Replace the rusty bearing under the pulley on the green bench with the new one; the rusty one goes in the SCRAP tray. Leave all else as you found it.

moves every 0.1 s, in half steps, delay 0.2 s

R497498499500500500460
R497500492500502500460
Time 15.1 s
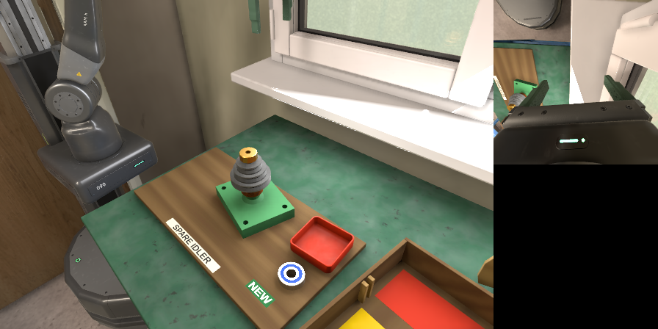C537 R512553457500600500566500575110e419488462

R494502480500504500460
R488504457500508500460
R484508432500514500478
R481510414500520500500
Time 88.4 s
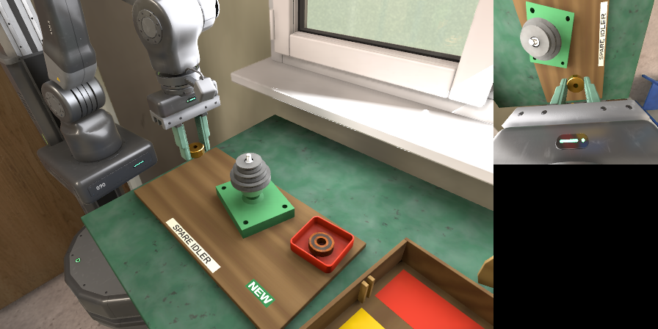C537 R473583374499600500426499433032e413488432

R574496489501488497500
R555508492501490497500
R528514496
R509518499
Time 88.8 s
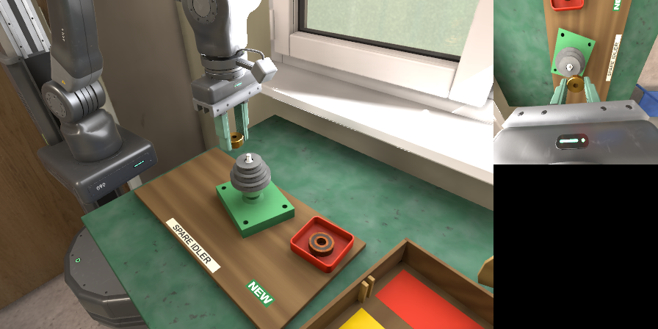C537 R491580371500600500434500425032e424494428

R498512501
hold
hold
hold
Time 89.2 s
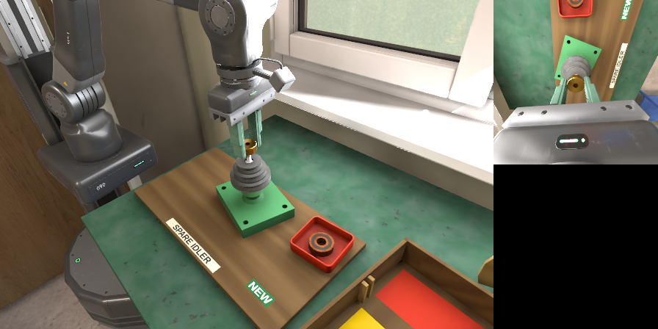C537 R494583371500600500435500424032e426495427

R499502498
R499506498
R497508499
R497508499
R498508501
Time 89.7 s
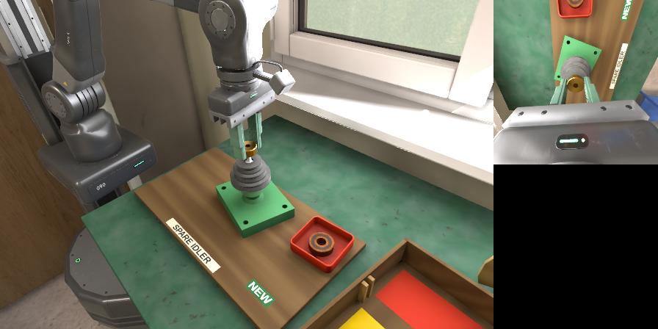C537 R494584370500600500435500424032e426496427

R498508501
hold
hold
R498500501500542500500
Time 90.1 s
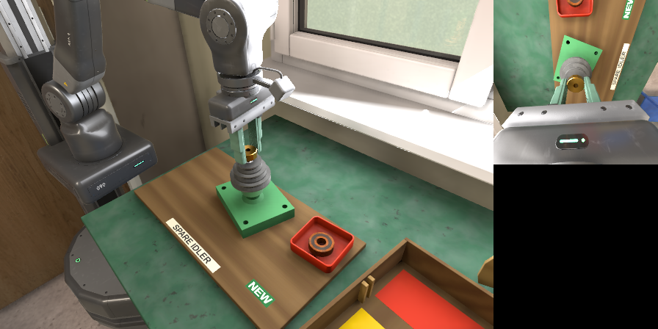C537 R494586371500600500435500424032e427496426

R498500501500586500500
R498500501500602500500
R498500501500602500500
R498500501500602500500
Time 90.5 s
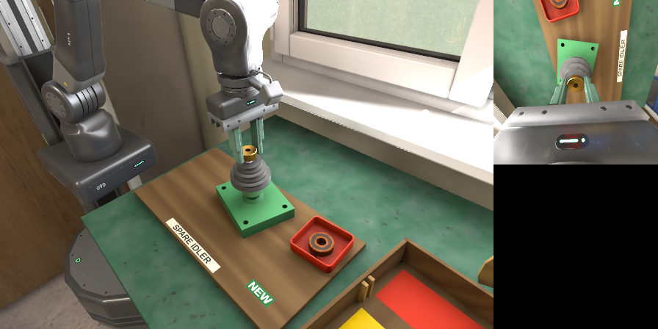C537 R494586371500600500409500458032e427496426

R498500501500602500500
R497500499500602500500
R497500499500602500500
R498500501500602500500
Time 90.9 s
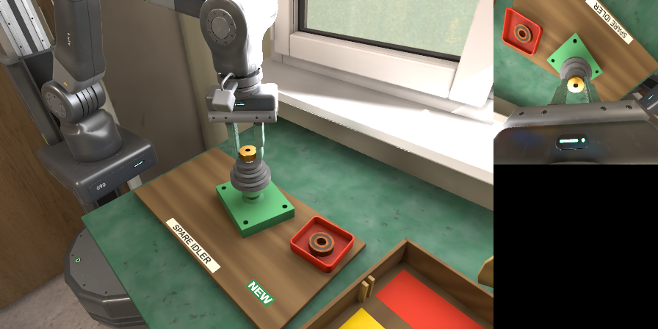C537 R494586371500600500406500534032e427496426

R498500501500602500500
R498500501500602500500
R498500501500602500500
R498500501500602500500
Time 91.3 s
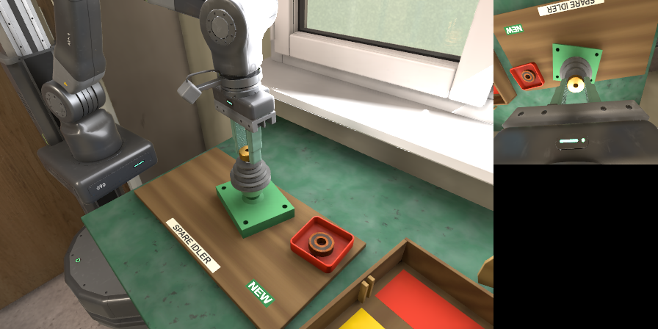C537 R494586371500600500457500590032e427496426

R498500501500602500500
R498500501500602500500
R498500501500602500500
R498500501500604500500
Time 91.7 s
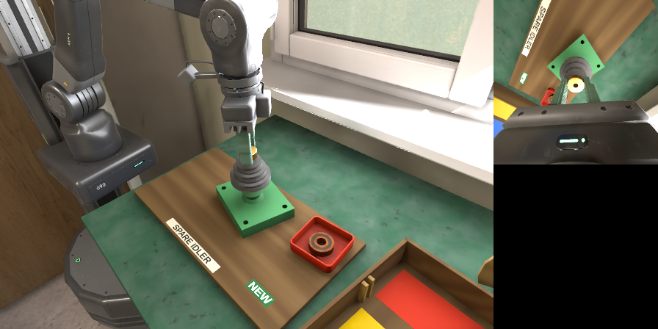C537 R494586370500600500533500594032e427496426

R498500501500604500500
R498500501500602500500
R498500501500602500500
R498500501500602500500
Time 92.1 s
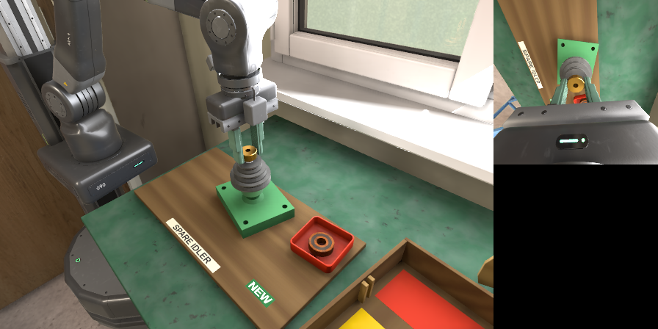C537 R494586370500600500590500543032e427496426

R498500501500602500500
R498500501500602500500
R498500501500602500500
R498500501500602500500
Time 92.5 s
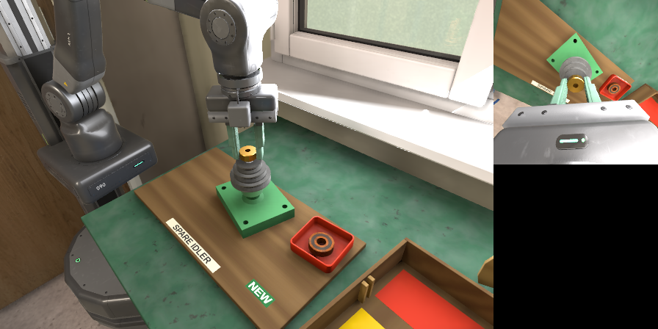C537 R494586370500600500594500466032e427496426

R498500501500602500500
R498500501500602500500
R498500501500602500500
R498500501500602500500
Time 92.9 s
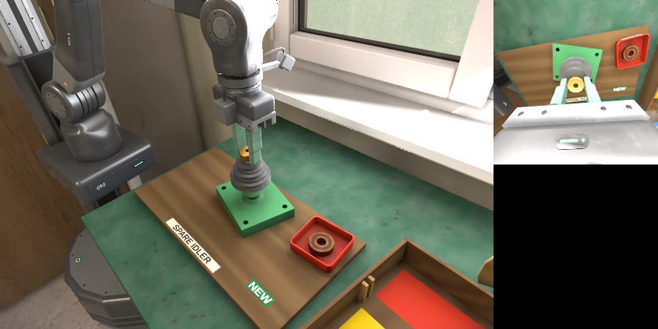C537 R494587370500600500543500410032e427496426

R498500501500596500500
R498500501500560500500
hold
hold
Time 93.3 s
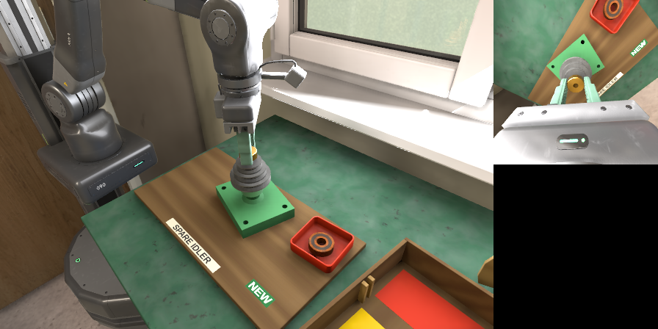C537 R494587371500600500473500404032e427496426

hold
R498500501500500500511
hold
hold
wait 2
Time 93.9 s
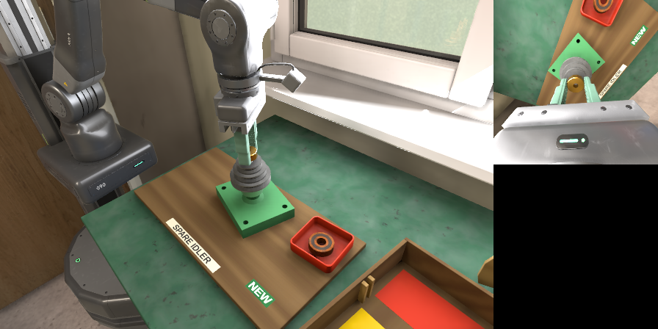C537 R494587371500600500470500405036e427496426

hold
R497498499500476500500
R497498499500432500500
R500498500499402498500
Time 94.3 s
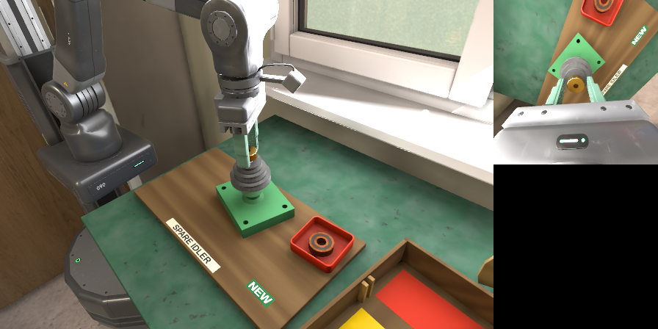C537 R494587371500600500477500403043e427496426

R498496501499394498500
R498496501500394500500
R498498501500392500500
R498500501500392500500
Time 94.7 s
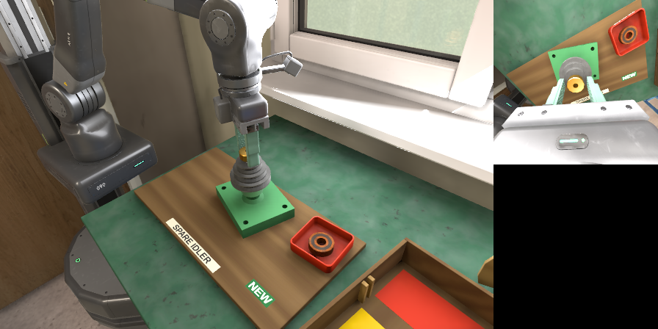C537 R494586370500600500552500414043e426496427

R498498501500394500500
R498498501500394500500
R497498499500392500500
R497498499500392500500
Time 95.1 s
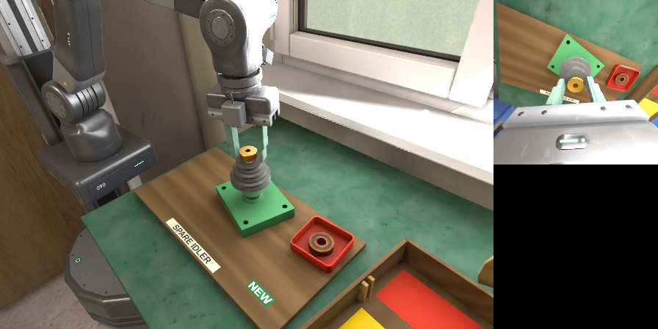C537 R494586371500600500598500480043e426496427

R498498501500392500500
R498500501500392500500
R498500501500394500500
R498498501500394500500
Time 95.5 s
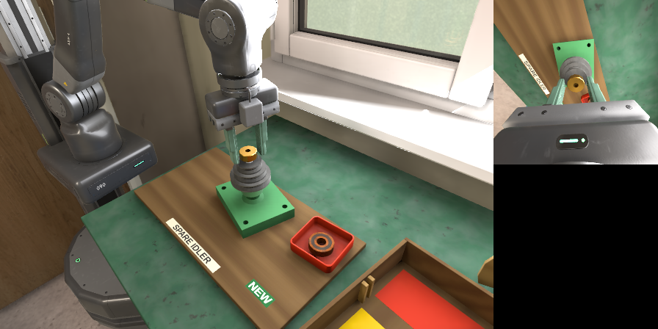C537 R494586370500600500581500559043e427496426

R498498501500392500500
R498498501500392500500
R498498501500394500500
R498498501499394498500
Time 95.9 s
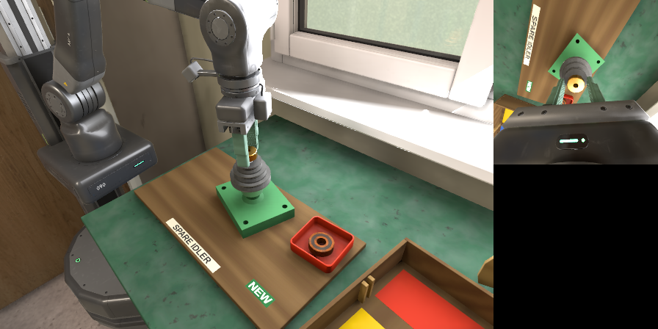C537 R494587371500600501512499599043e427496426

R498498501499392498500
R497498499500392500500
R497500499500392500500
R500500500500394500500
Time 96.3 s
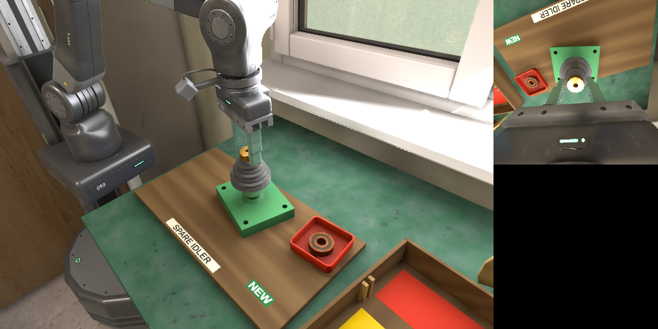C537 R494586371500600500436500577043e427496426

R498498501500394500500
R498498501499392498500
R498498501499392498500
R498498501500394500500
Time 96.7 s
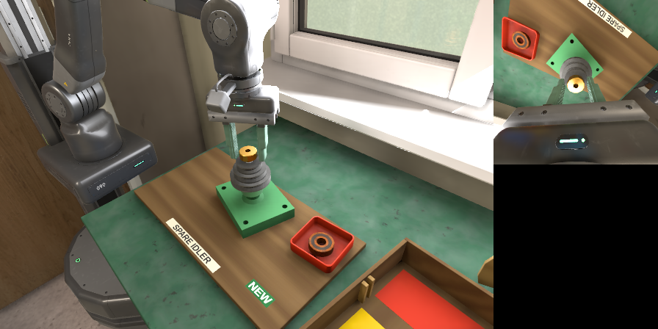C537 R494587370500600500400500505043e427496426

R498498501500394500500
R498498501500416500500
R498498501500460500500
hold
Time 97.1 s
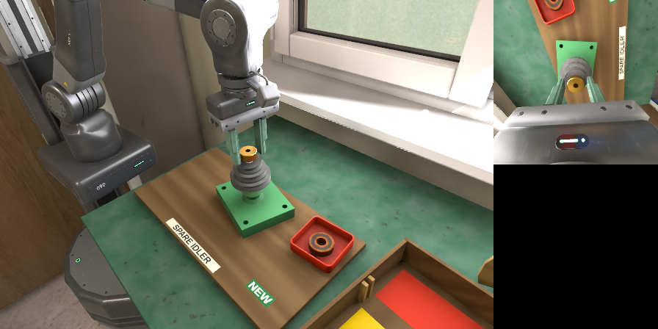C537 R494586371500600500423500436043e427496426

hold
R497498499500500500494
hold
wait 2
R498498501499500498494
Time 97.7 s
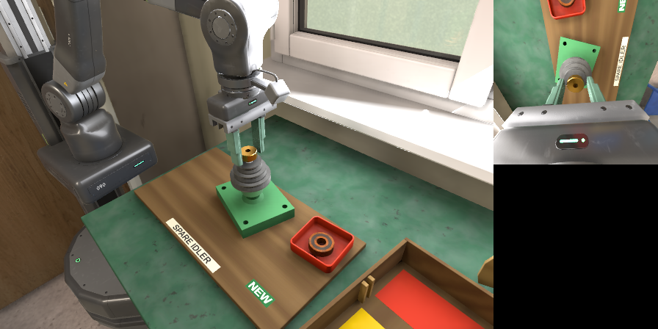C537 R494586370499600500426500432038e427496426

hold
R498498501500500500494
hold
hold
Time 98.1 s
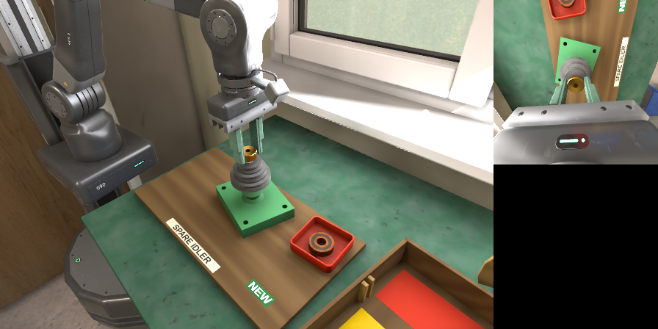C537 R494586370500600500426500432032e427496426

hold
R498500501500546500500
R498500501500592500500
R498500501500606500500
R498502501500606500500
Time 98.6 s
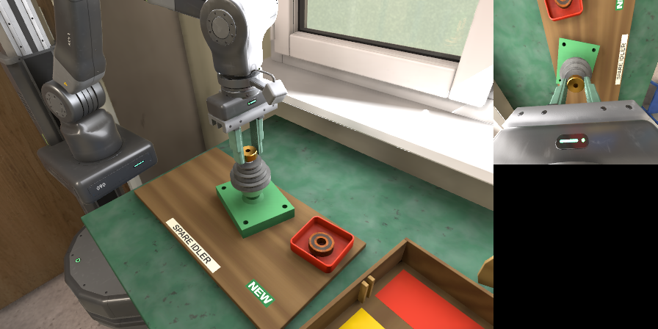C537 R494586370500600500412500452032e427496426

R498502501500608500500
R498502501500608500500
R498502501500608500500
R498502501500608500500
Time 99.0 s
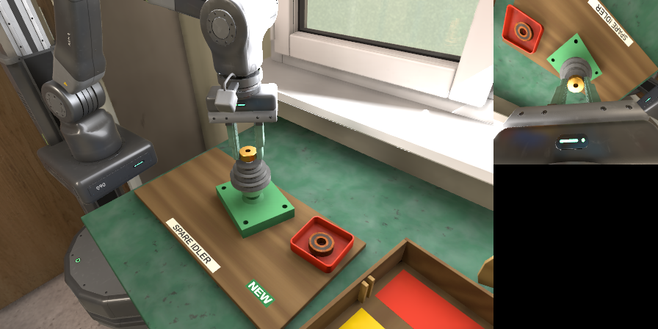C537 R494586370500600500405500532032e427496426

R498502501500606500500
R498502501500606500500
R498502501500608500500
R498502501500608500500
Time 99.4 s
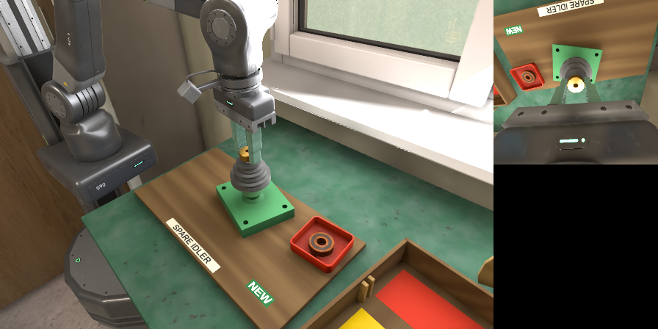C537 R494587370500600500458500591032e427496426

R498502501500608500500
R498502501500608500500
R500502500500608500500
R500502500500606500500
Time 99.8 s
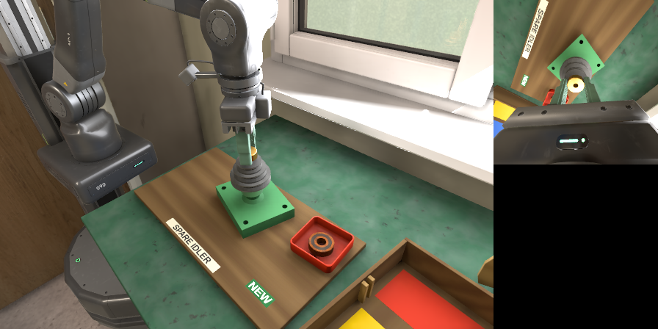C537 R494587371500600500539500592032e427496426

R500502500500606500500
R500502500500608500500
R497502499500608500500
R497502499500608500500
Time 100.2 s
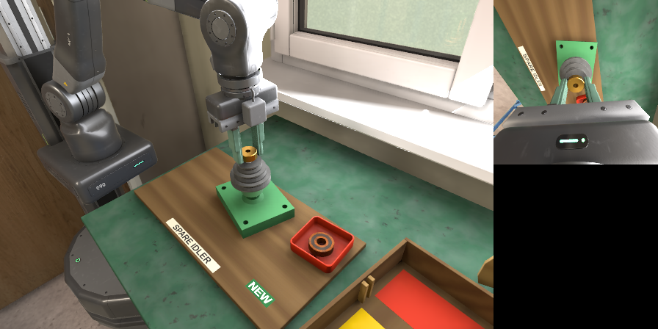C537 R494587371500600500594500535032e427496426

R497502499500608500500
R497502499500606500500
R497502499500606500500
R497502499500608500500
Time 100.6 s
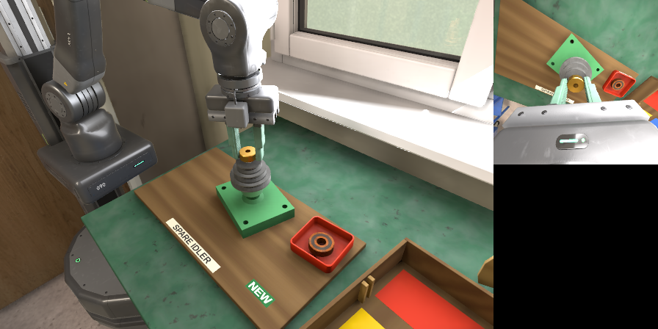C537 R494587371500600500589500455032e427496426

R497502499500608500500
R497502499500608500500
R497502499500608500500
R497502499500600500500
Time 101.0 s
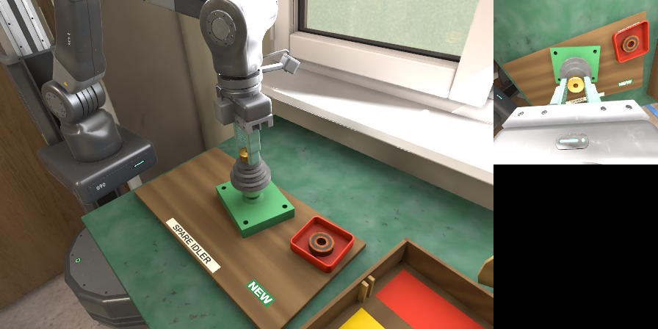C537 R494587371500600500527500404032e427496426

R497502499500562500500
hold
hold
hold
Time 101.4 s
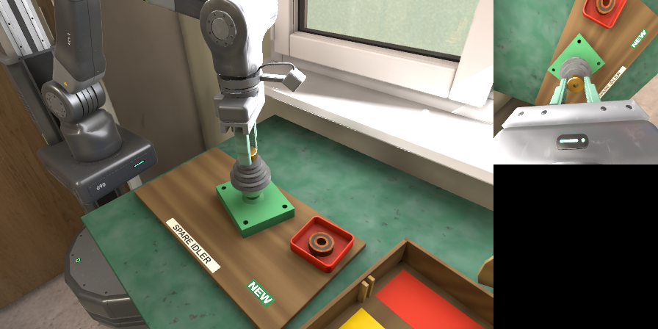C537 R494587370500600500470500405032e427496426

R497500499500500500511
hold
hold
hold
R498498501500474500500
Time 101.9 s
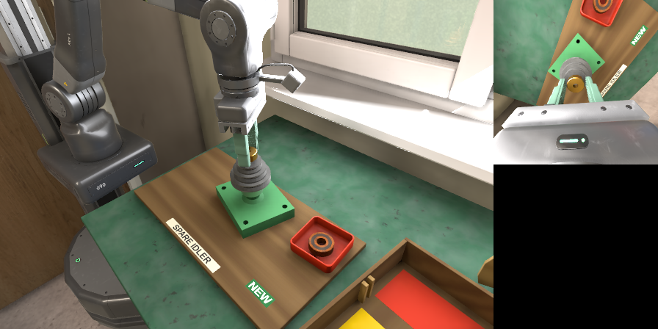C537 R494587370500600500469500405043e427496426

R498498501500432500500
R498498501500402500500
R498496501500394500500
R498496501500392500500
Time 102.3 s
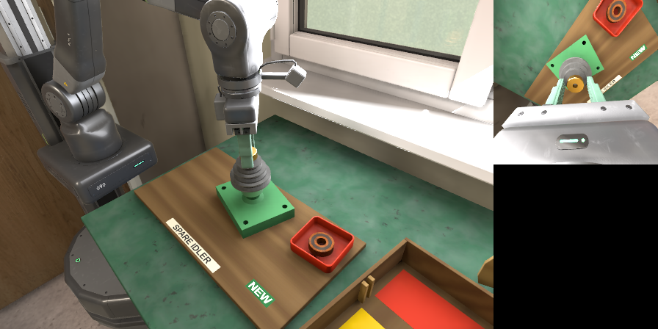C537 R494587370500600500514500401043e427496426

R498498501500392500500
R498498501500394500500
R498498501500394500500
R498498501500392500500
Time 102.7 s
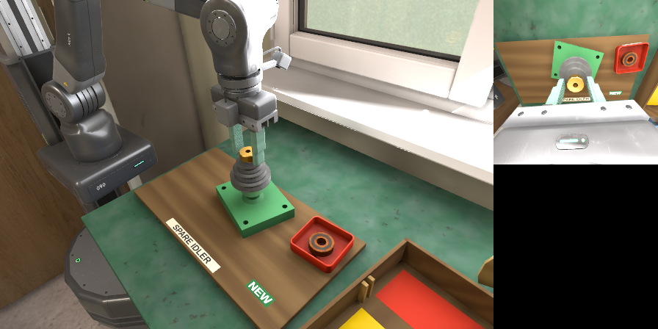C537 R494587370500600500582500442043e427496426

R498500501500392500500
R498500501500392500500
R498498501500392500500
R498498501500394500500
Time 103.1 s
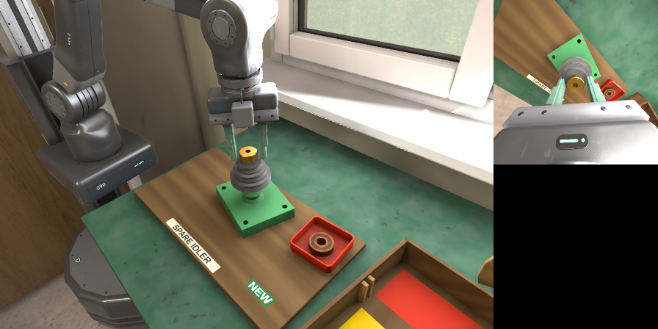C537 R494587370500600500598500521043e427496426

R498498501500394500500
R497498499500392500500
R497498499500392500500
R498500501500394500500
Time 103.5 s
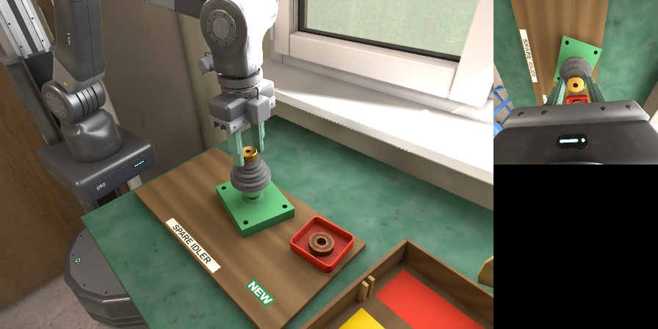C537 R494587370500600500551500586043e427496426

R498500501500394500500
R498498501500392500500
R498498501500392500500
R498498501500394500500
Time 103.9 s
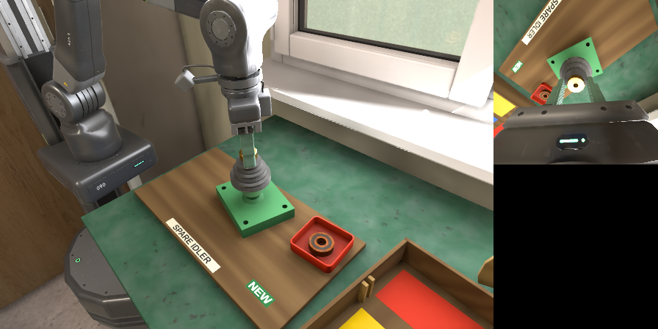C537 R494587370500600500472500596043e427496426

R498498501500394500500
R498498501500392500500
R498498501500392500500
R498500501500392500500
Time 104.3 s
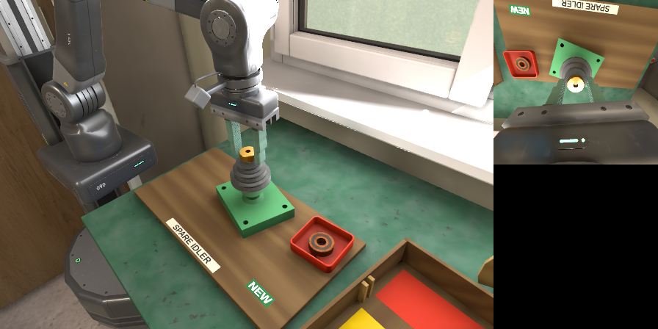C537 R494587371500600500411499545043e427496426

R497500499499392498500
R497498499499394498500
R498496501500394500500
R498498501500418500500
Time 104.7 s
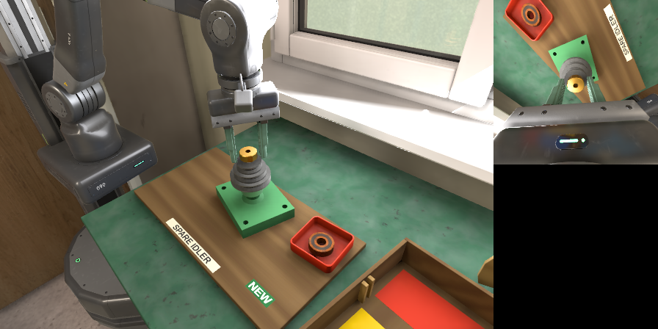C537 R493587370500600500406500465043e427496426

R500500500500460500500
hold
hold
R498498501500502500494
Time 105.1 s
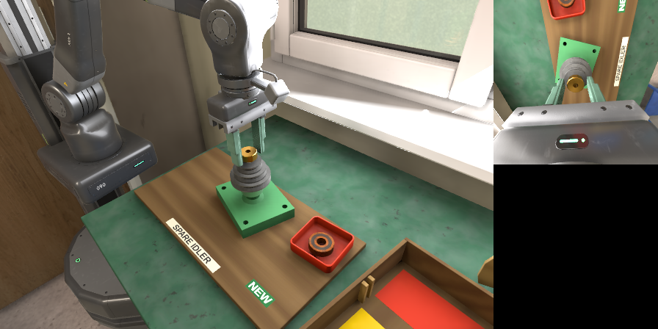C537 R494587370500600500426500432043e427496426

hold
hold
R498498501500500500494
hold
R498498501500500500494
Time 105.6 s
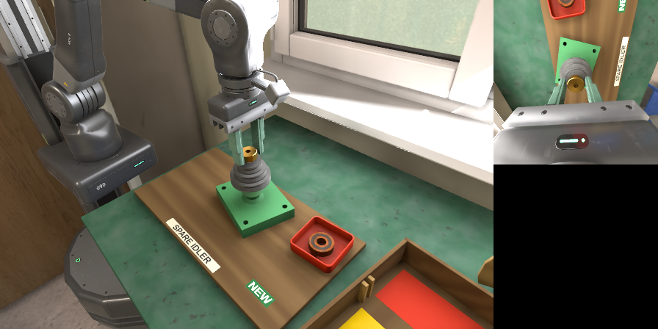C537 R494587370499600500426500433032e427496426

hold
hold
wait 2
R498500501500546500500
R498500501499590498500
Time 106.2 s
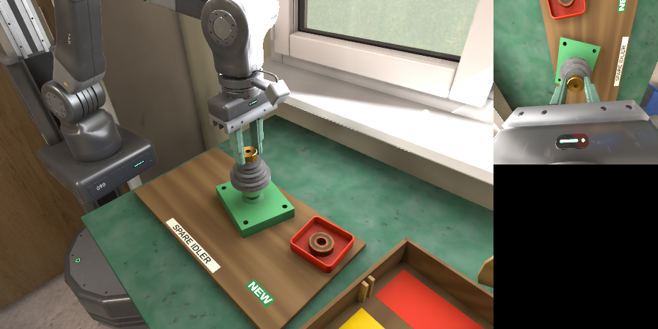C537 R494587370499600500426499433032e427496426

R498500501499606498500
R498500501500608500500
R498502501500606500500
R498502501500606500500
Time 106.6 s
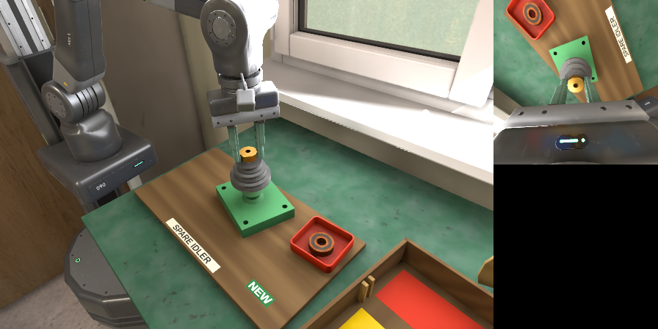C537 R494587370500600500400500502032e427496426

R498502501500608500500
R498502501500608500500
R498502501500608500500
R498502501500608500500
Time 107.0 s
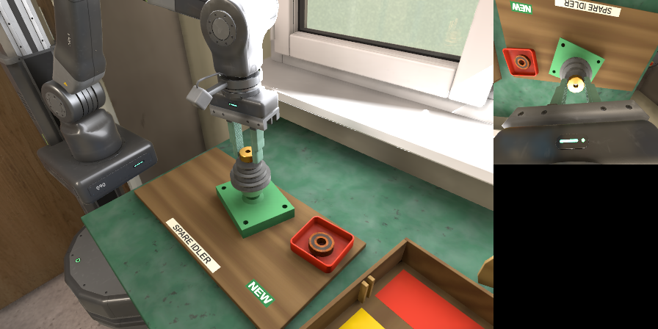C537 R494587370500600500433500574032e427496426

R498502501500606500500
R500500500500606500500
R500500500500608500500
R500500500500608500500
